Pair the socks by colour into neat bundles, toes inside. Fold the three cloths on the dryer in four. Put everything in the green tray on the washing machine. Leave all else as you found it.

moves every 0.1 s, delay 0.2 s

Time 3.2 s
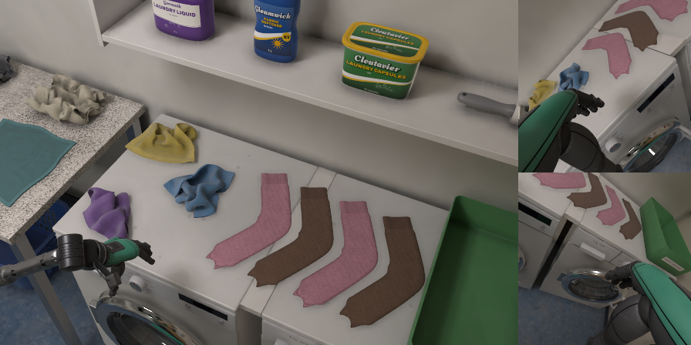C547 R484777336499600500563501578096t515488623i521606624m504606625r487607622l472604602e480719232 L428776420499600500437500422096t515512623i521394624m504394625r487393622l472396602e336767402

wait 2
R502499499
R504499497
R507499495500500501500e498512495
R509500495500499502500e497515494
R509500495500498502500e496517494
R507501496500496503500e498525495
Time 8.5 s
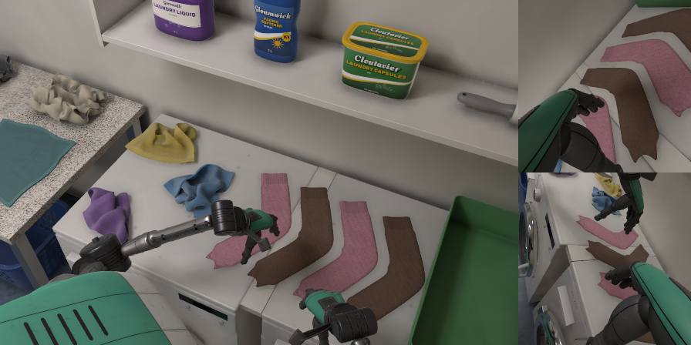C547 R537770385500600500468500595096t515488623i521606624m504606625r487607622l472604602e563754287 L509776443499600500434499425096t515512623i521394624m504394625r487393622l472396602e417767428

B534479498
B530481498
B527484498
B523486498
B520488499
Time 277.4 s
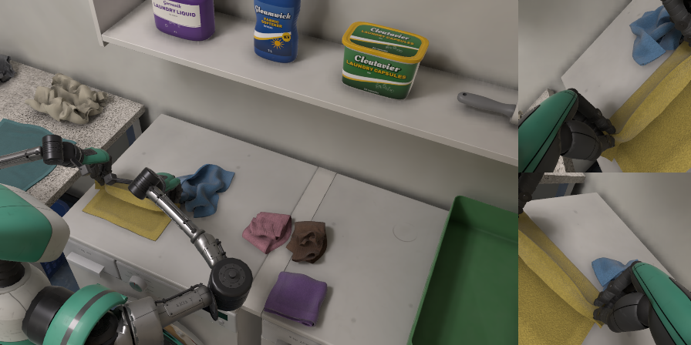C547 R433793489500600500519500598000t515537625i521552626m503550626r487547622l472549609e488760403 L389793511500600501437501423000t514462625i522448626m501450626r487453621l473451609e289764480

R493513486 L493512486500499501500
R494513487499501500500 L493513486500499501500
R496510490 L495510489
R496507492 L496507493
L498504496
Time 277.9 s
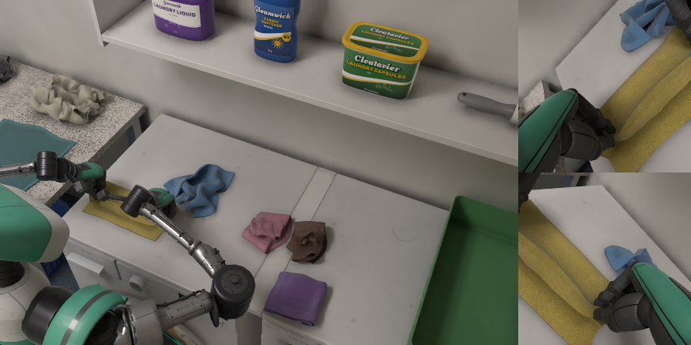C547 R430799482500600500521500598000t515537625i521552626m503550626r487547622l472549609e489762401 L386799503500600500438500422000t514462625i522448626m501450626r487453621l473451609e285764478

R499502498
hold
R500500500
L499500500
R500498500 L499499500
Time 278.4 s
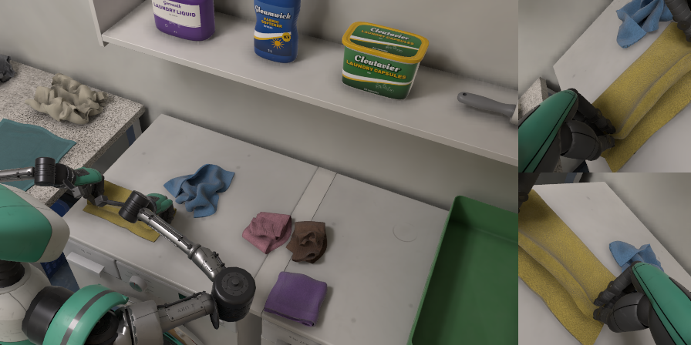C547 R429802480500600500521500598000t515537625i521552626m503550626r487547622l472549609e489763400 L385801501500600500438500422000t513462625i522448626m501450626r487453621l473451609e284764477

R501496501498499500500 L500497501499501501500
R501492503496498501500 L501493503497502503500
R501488504494497501500 L502489504495503504500
R501486505492497501500 L503486505493504505500
R502485505490496502500 L503485504492505507500
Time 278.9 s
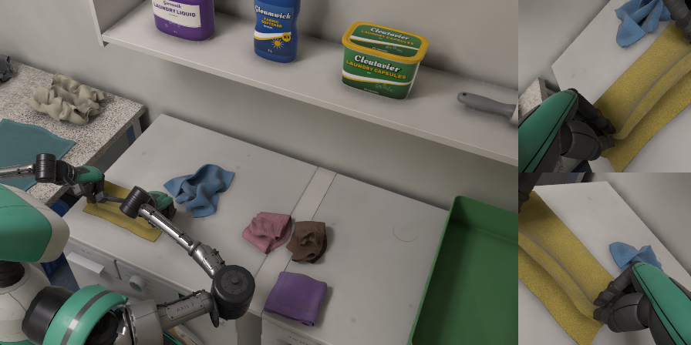C547 R429799481499600496520504598000t515537625i521552626m503550626r487547622l472549609e488762401 L385800502497600497437496423000t514462625i522448626m501450626r487453621l473451609e285764478

R501488505488495502500 L503487504491506508500
R501492504487495502500 L503492502491506508500
R500497502487495502500 L502497501491506509500
R499499501486496502500 L502500500491506510500
R499500500486496501500 L502500500490505511500
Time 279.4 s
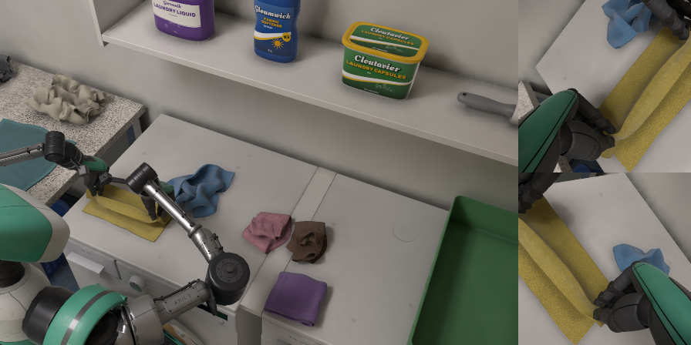C547 R430794482498597477512523597000t515537625i521551626m503550625r487547622l472549609e485758407 L386794503484597484432477430000t514462625i522448626m501450626r487453621l473451609e293762483

R498501500486496501500 L501501500490505511500
R498502499487496501500 L500501499491504510500
R498502498489497501500 L500502498493503508500
R498503497491498500500 L500503497495502506500
R498507496494499500500 L499507497497501505500
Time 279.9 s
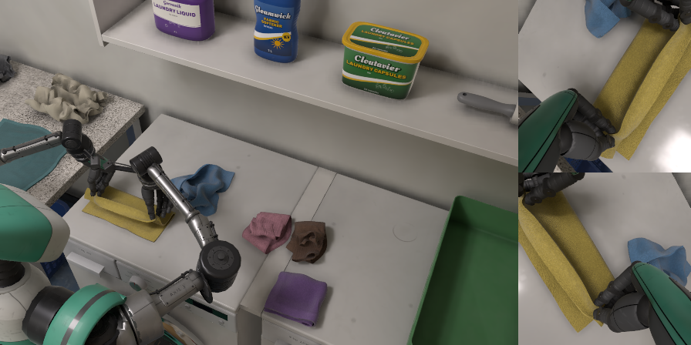C547 R429794482498589455504545589000t515537625i521552626m503550625r487547622l472549609e480757415 L386794503465589470433454442000t514462625i522448626m501450626r487453621l473451609e304762487

R498509496496500500500 L498509496498501503500e502499501
R499510496e501501499 L498510497498500502500
R499507497 L498507498499500501500
R499503498
hold
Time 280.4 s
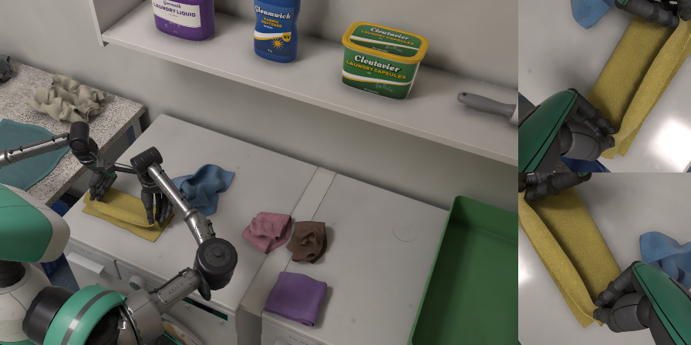C547 R428798480498585448504553585000t515537625i521552626m503550625r487547622l472549609e478758417 L385798501459585466435447445000t514462625i522449626m501450626r487453621l473451609e307762488

hold
hold
R501500500 L500500500501500499500
R502500501502500500500 L501500501502500498500
R502501502504501500500 L501500502502500497500
R502501503505501499500 L502501504503499496500
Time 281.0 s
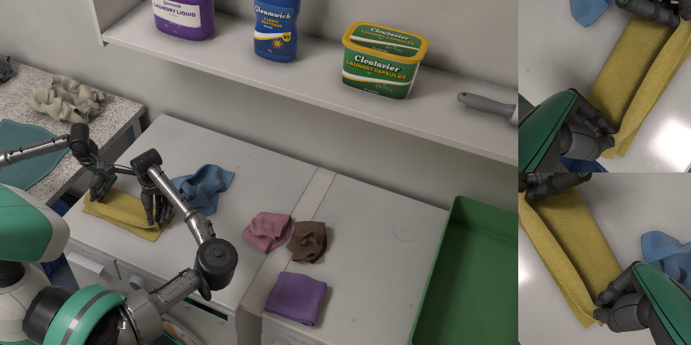C547 R428799479498585448504552585000t515537625i521552626m503550625r487547622l472549609e479758416 L385799501460585467435448445000t514462625i522449626m501450626r487453621l473451609e306762487

R503502504506501499500 L502502505504499495500
R503501505507501500500 L502502505505499495500
R503502504506501500500 L502501504504499495500
R502501504506501500500 L502501504504499495500
R502502502504501499500 L502501503503499496500
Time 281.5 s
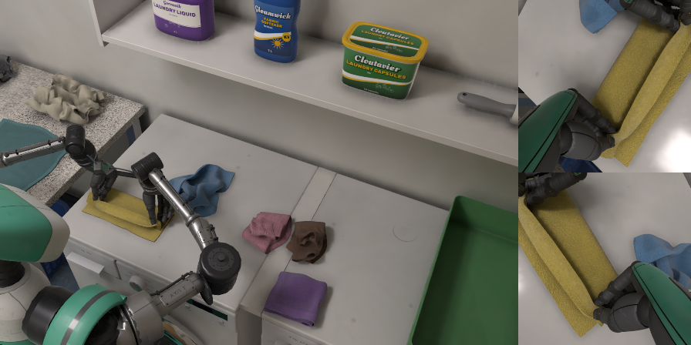C547 R429800482497590457505543590000t515538625i521552626m503550625r487547622l472549609e480759414 L386800503467590472432457441000t514462625i522448626m501450626r487453621l473451609e304763487

R501501502503501500500 L501501502
R500501501502501500500 L500500501501500499500
L500500500501500499500
hold
hold
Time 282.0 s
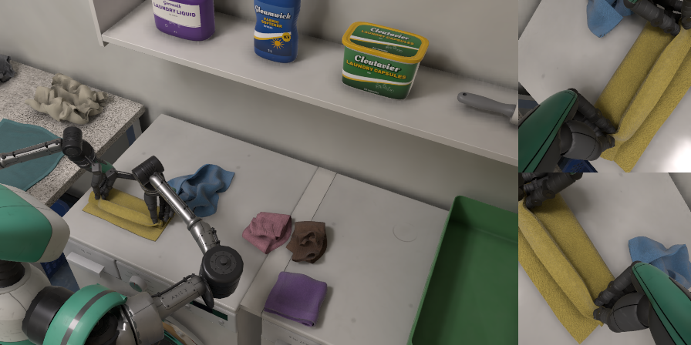C547 R430800483497593462507538592000t515538625i521552626m503550625r487547622l472549609e482760412 L387800505472593475431463438000t514462625i522448626m501450626r487453621l473451609e301763486

hold
R501496500501500500500 L500497501
R502493501502500500500 L500493502501500499500
R503488503503501500500 L501488504502499498500
R503486505504501499500 L502486505503498497500
R504483507505502499500 L503484507503498497500
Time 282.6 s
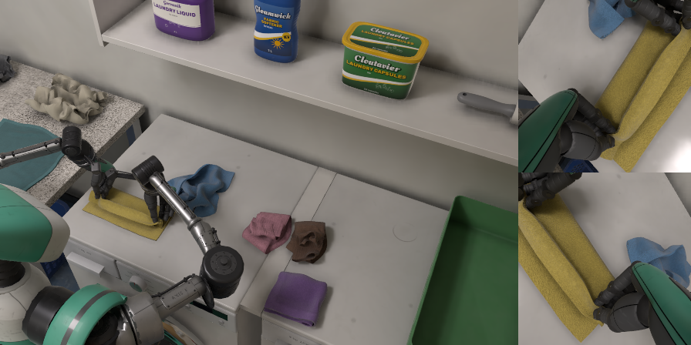C547 R430799484497593463507537593000t515538625i521552626m503550625r487547622l472549609e482759412 L387799505473593476431463438000t514462625i522448626m501450626r487453621l473451609e301763486

R505483509505502500500 L503483509503499496500
R507484511505502500500 L504484511504499496500
R507487512505501499500 L505486512504498496500
R508488515506501499500 L507488515504499496500
R510488518507501499500 L509489519504499496500
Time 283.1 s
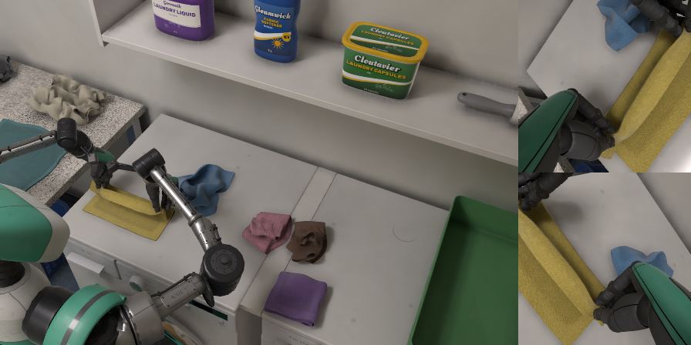C547 R432792488497596471510529595000t515538625i521552626m503550625r487547622l472549609e482757412 L389792509479596480430471434000t513462625i522448626m501450626r487453621l473451609e301761486

R510489519506501499500 L509490520504499496500
R509492518505501499500 L509492518504499496500
R506497512 L506496512
R503501505 L502501505
R498508496498500500500e501500499 L498507497499500501500
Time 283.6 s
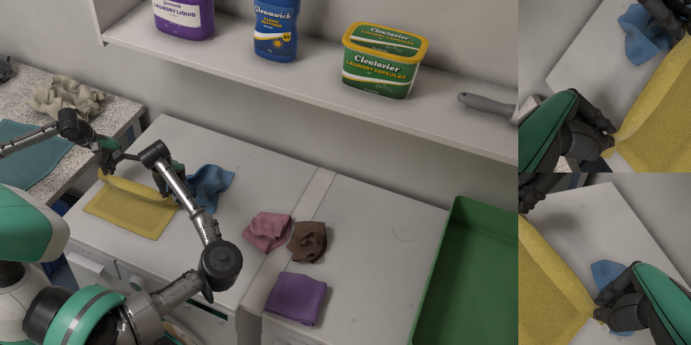C547 R437787497498598480512520597000t515538625i521552626m503550626r487547622l472549609e481755414 L394787518486598486430480431000t513462625i522448626m501450627r487453621l473451609e304760487

R495512490496499501500e501501499 L495512490497500503500
R493513486494499501500 L493513486495501505500
R492510485494498501500 L493511484495502505500
R491510484493498501500 L493509483496503505500
R491509483494498501500 L492509483496502505500e495499499
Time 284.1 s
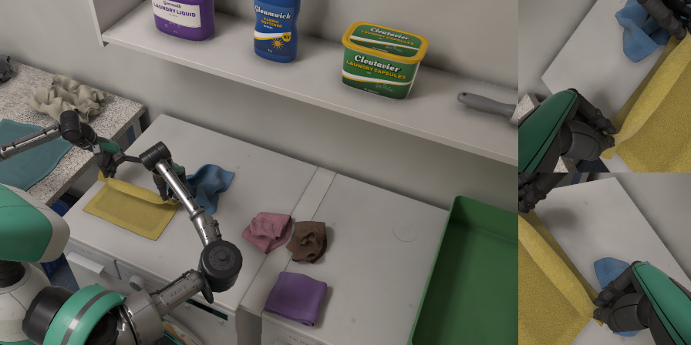C547 R435791494497597475511525596000t515538625i521552626m503550626r487547622l472549609e481756413 L392791516482597482430475433000t513462625i522448626m501450627r487453621l473451609e304761487

R491510484494498500500 L492510483496502504500
R492510484495498500500 L492510485496501503500
R493509486496499500500 L493509486497501503500
R494508488496499501500 L494508488498501503500
R496507491 L496507490498501502500
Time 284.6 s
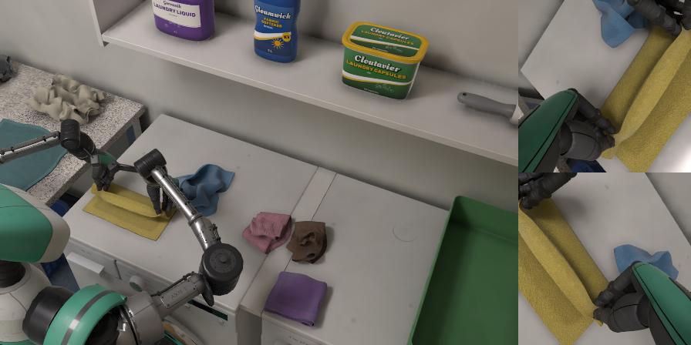C547 R432795487498594467508534594000t515538625i521552626m503550625r487547622l472549609e482758413 L388795508475594477430467437000t514462625i522448626m501450626r487453621l473451609e302762486

R497505494 L497505494
R499502497499500500500 L498502497499500501500
L499500499
hold
L500500500
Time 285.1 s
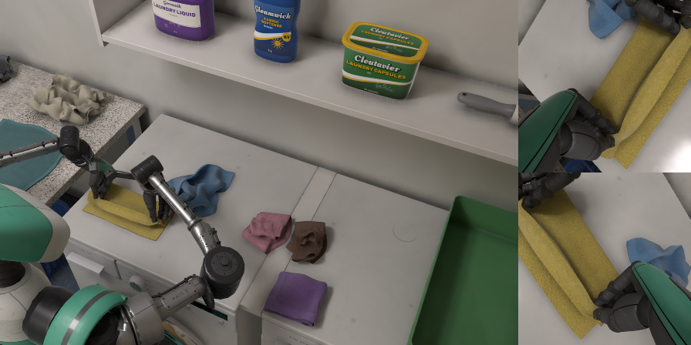C547 R430798482497593463506537593000t515538625i521552626m503550625r487547622l472549609e482760412 L386798504472593475431462438000t514462625i522448626m501450626r487453621l473451609e301763486

hold
R500500499t505538480i497479490m501491495r500502500l499502501 Lt506462481i497522490m503510494r500498501l499498500
R499499498t502518492i499495497m501504498r500508500l498510502 L499499499t503483493i499505497m502498498r499488501l498492501
R499499497501500500500t500492498i499514500m501518500r499518501l499521501 L499498498501501499500t502509499i499486499m501484499r499478501l498479501
R500498497t499482499i499519500m500522500r500520500l500522500 L498498498t501519500i499480499m502479499r500481500l500477500
R500498498501500499500t500478500i499519499m501519500r501513500l501514499 L498498498501500499500t501522500i499480499m502482499r501491499l501485499
R500498498t500487501i500511499m500508500r501510499l502507499 L499498498t500513500i500489500r501492499l502493499
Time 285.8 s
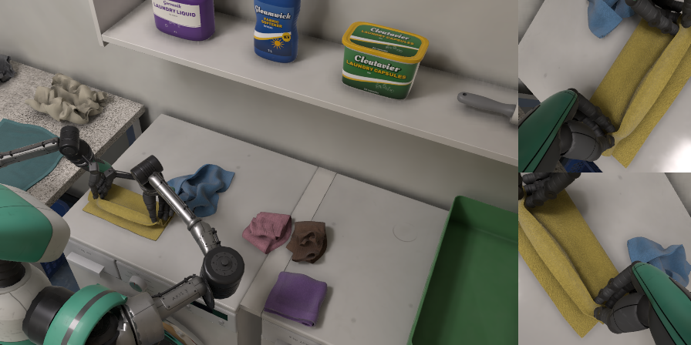C547 R429798482497593463506537593002t515539624i522557626m504557624r487556622l471560611e482760412 L386798503472593475431463438002t514461624i522444626m502444626r486441622l471441611e300763486

R499498498501500500500t500496500i500503499l501503499 L499498498t500503500i500497500m501497500
R499498498 L499498498501500500500t500499500
R499498498501500500500t500501500 L499498498501500499500i500501500r500499500l500499500
R499499497 L499498498
R500498497501500500500 L498498498
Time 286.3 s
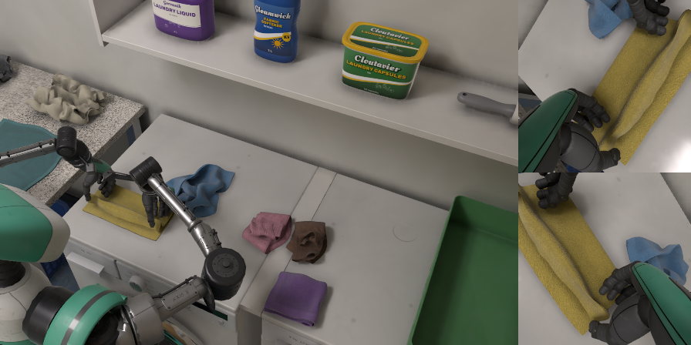C547 R429797481497593465507536593039t515520624i521574625m504574625r488573621l472575609e483759411 L386797503473593477430464438038t515480624i521427625m504427625r487426621l473425610e299762485

R500498498501500500500 L498498498501500499500
R500499498
hold
hold
hold
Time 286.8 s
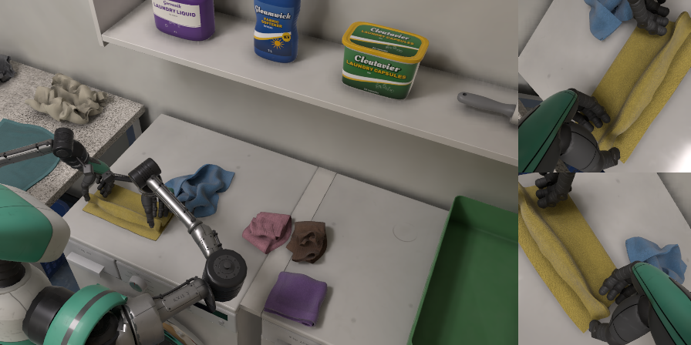C547 R429797480498594466507534594038t515520624i521574625m504574625r488573621l472576609e484759410 L385797502475594478430466437038t515480624i521427625m504427625r487426621l473424610e297762485

R500497498502499500500 L498498498501500499500
R499494495505498500500 L496495497503500497500
R499491492507496500500 L493492495505500495500
R499490491509494500500e510496484 L492490494506500493500
R499488492510492500500 L491489494506500493500
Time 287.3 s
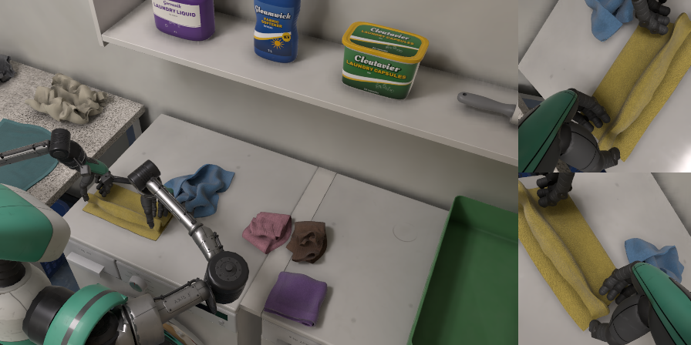C547 R429796479498595470505530595038t515520624i521574625m504574625r488573621l472576609e485759408 L384796502477595480429470437038t515480624i521427625m504427625r487426621l473424610e296762484

R499488493511490500500 L490487496506500493500
R499488496510489500500 L491488499506500493500
R500489497508488501500 L492488501506501494500
R500490499507487501500 L493489502505501494500
R499491500507486501500 L493489502504501495500
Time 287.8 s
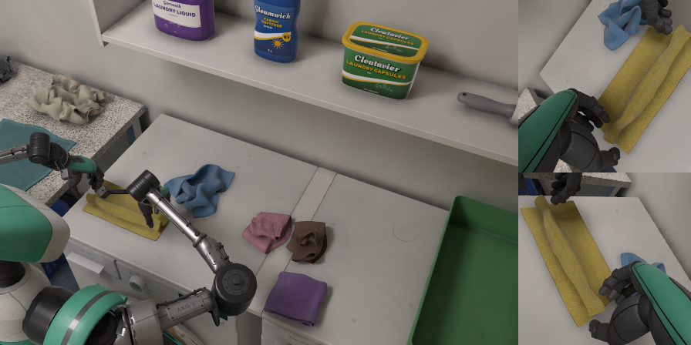C547 R429790476502599487489513599038t515520624i521574625m504574625r488573621l472576609e489758400 L380790500489599491426486434038t515480624i521427625m504427625r487426621l473424610e286761479

R498491501506485502500 L493490502504502495500
R498491502505485502500 L492490502504502496500
R498493503504486502500 L493492503503502497500
R498495503503487501500 L494493503502502498500
R498497503502490501500 L496495502501502498500
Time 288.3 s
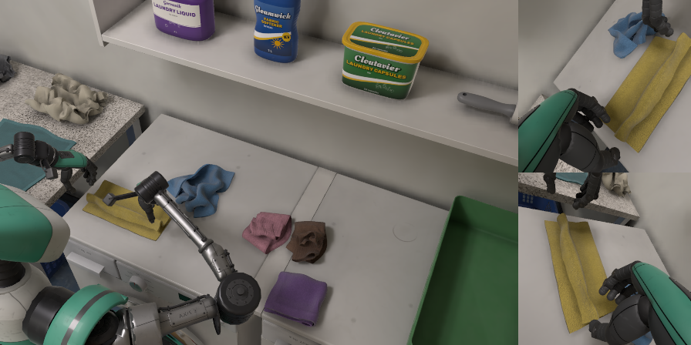C547 R428785477501600498462502593038t515520624i521573625m504574625r488573621l472576609e492760395 L376785502498600499423498436038t515480624i521427625m504427625r487426621l473424610e277758473

R499497502501493501500 L497496501
R499498501
R500499500500499500500
hold
R500500500
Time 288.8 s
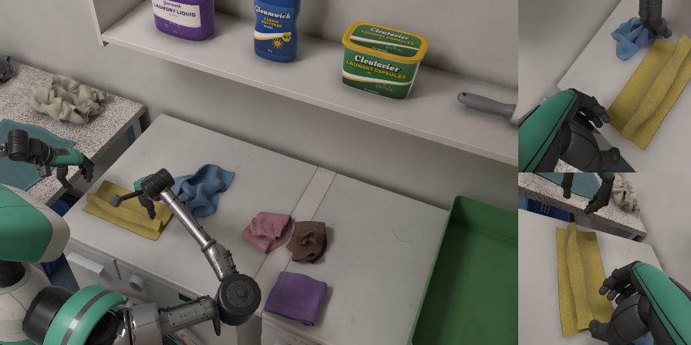C547 R427784478500600500453500588038t515520624i521573625m504574625r488573621l472576609e491760395 L375783503500600500422500437038t515480624i521427625m504427625r487426621l473424610e275757472

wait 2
R501500502500502500500t500503500i500498500m500498500r500498500l500497500 L502500501t500497500i500502500m500502500r500503500l500501500
R502500504500504500500t500504500m500499500r500497500 L505500503500498500500t500495500m500501500l500503500
R503501507500508500500t501516497i500492499m500496499 L510502506500497500500t501483496i500508498m500504499
R504502509500511500500t500501500i500500501m501500500 L513503508500495500500t500498500i500501500m500501500
R505503512500514500500t501511497i500494499m500496499e498496506 L515505509500495500500t501489497i500506499m500504499
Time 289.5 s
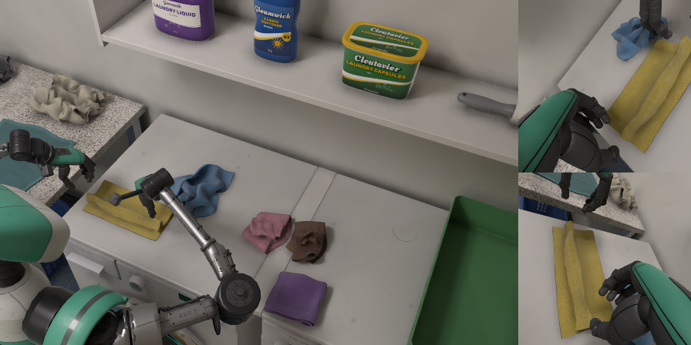C547 R428785480500600500456500590033t515524624i521572625m504572625r488571621l472573609e491760396 L377783503500600500423500436032t515476624i521429625m504428625r487429621l473426610e276758472

R505504513500515500500t499493502i500501501m500499501 L516506509500494499500t500508502i500498501m500500501
R505506513500516500500t499494501i500501500 L515508509500494499500
R505508512500517500500 L514508509500495500500
R504509511500517500500t500497500 L513509509500495500500e514502508
R504510511501517499500 L513510508501495500500
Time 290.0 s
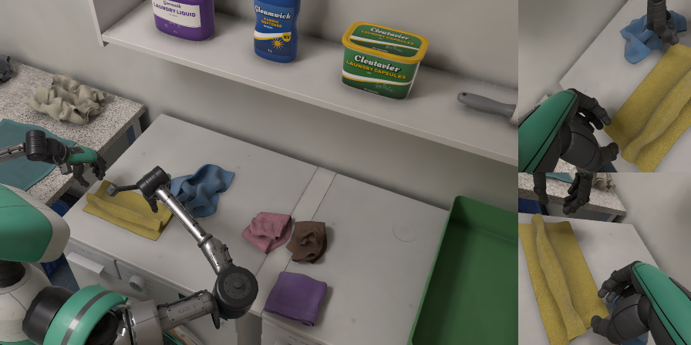C547 R430787486500600499483500599030t515524624i521569625m504570625r488570621l472573609e489759400 L385787508500600499430500429030t515476624i521431625m504430625r487429621l473427610e286761479

R503511511500517499500 L512511507501495500500
R502512511500518500500 L510513507500495500500
R501514511500518500500 L509515507500496500500
R501517509501517500500 L508516506500496499500
R500517506501511499500 L505516504
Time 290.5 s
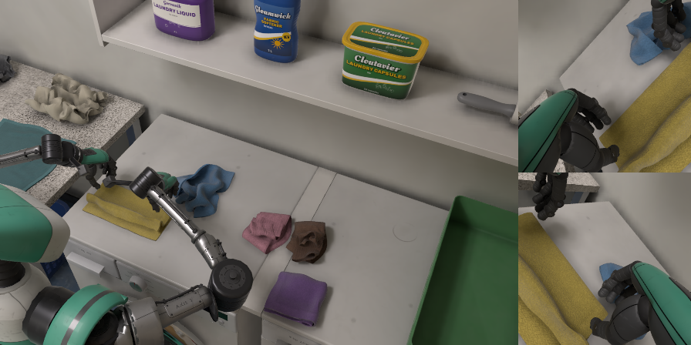C547 R432793491500600500511500599031t515524624i521570625m504570625r488570621l472573609e487761404 L390793512500600500436499423031t515476624i521431625m504430626r487429621l473427610e291763481

R500516502501505499500 L502516501501499499500
R500513500502502499500 L500514500502500499500
R500511499 L500510499502500499500
R500506499 L500506499
hold
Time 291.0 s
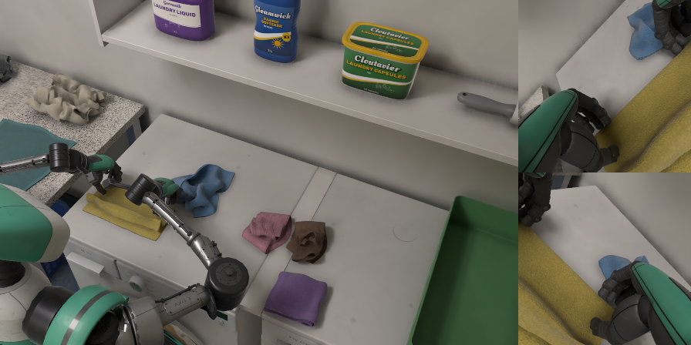C547 R432801494501600502525498597031t515524624i521570625m504570625r488570621l472573609e485765407 L392801513501600501438502422031t515476624i521431625m504430626r487429621l473427610e292766481

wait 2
R500502500 L500502500
R500506500 L500506500
R500509500 L500509500
R500510500 L500509500
R500509500 L500508500
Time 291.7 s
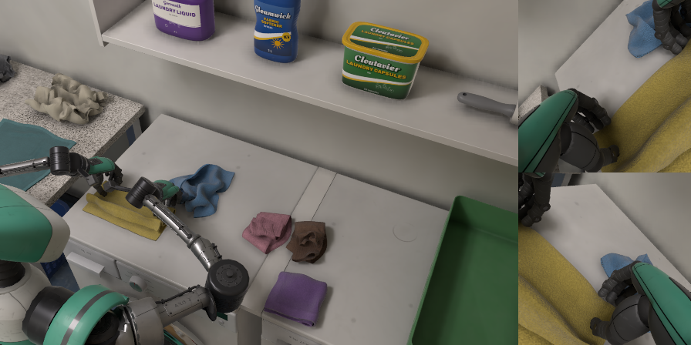C547 R432803494501600502524498597031t515524624i521570625m504570625r488570621l472573609e485765407 L392803513501600502438502422031t515476624i521431625m504430626r487429621l473427610e292767481

R500508500500500500500
R501506501 L500506501
R501506501t501499501 L500506501500500500500
R501505501t502499501 L500505501
Li500499500
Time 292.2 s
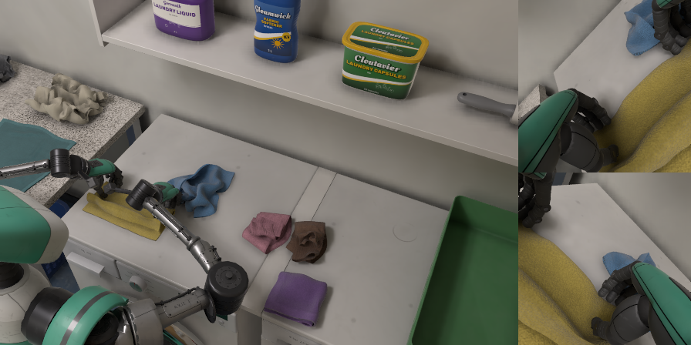C547 R432804493500600502524497597031t514524624i521570625m504570626r488570621l472573609e485766407 L392804513502600502438503422030t515476624i521430625m504430626r487429621l473427610e292768481

Rt502499501
R500504500
Rt502499501m500499499 L500504501
hold
Rt502498501
hold
Lt501501501
Rt501503500i500497500m500498500r500498500l500497500 Lt501498500i500502500m500503499r500503500l500502500
Rt501506500i500495500m500496501r500496500l500495500 Lt500495500i500504500m500506500r500505500l500504500
Ri500495500r500496500l500495500 Li500504500r500505500
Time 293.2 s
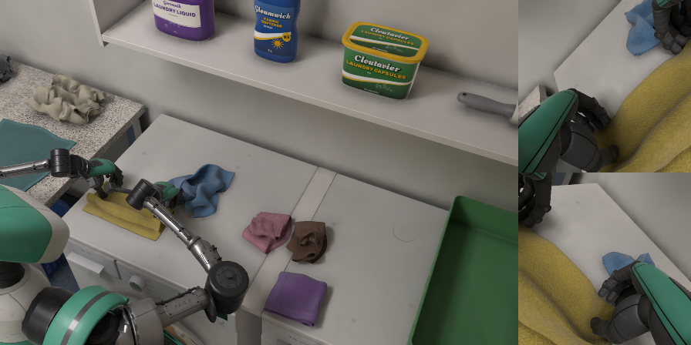C547 R432803493501600502524498597030t515525625i521570625m504570625r488570621l472573609e485766407 L392804513502600502438503422031t515476624i521430625m504430626r487429621l473427610e291768481

R501505501t501507500i500495500m500495500r500496500l500495500 L500505501t500495500i500505500m500505500r500505500l499504500
Rt501502499i500494500m500494499r500496500l500495500 Lt500495500i500505500m500506500r500505500l499505500
Ri500494500m500493499r500496500l500495500 Lt501499500i500505500m500506500r500505500l500506500
R501504501i500494500m500494500r500496500l500495500 Li500505500m500506500r500505500l500506500
R501504501i500493500m500495500r500496500l500495500 Li500505500m500506500r500505500l500506500
